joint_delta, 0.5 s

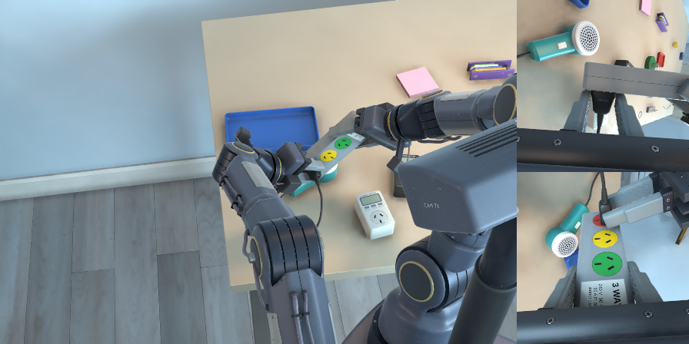R joints 22 -10 -36 130 60 31 -52, 331 -438 194, 75 1 -66, 58 46 67, 58. L joints -55 76 -20 57 64 62 155, 373 -369 138, -35 -68 -64, -48 -46 75, 30. Torso joints 539. Camera -32 503 1373, 32 -53 -79, -88 -48 -4

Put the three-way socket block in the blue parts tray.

R497498498502512494491490 L503508501484496509502523
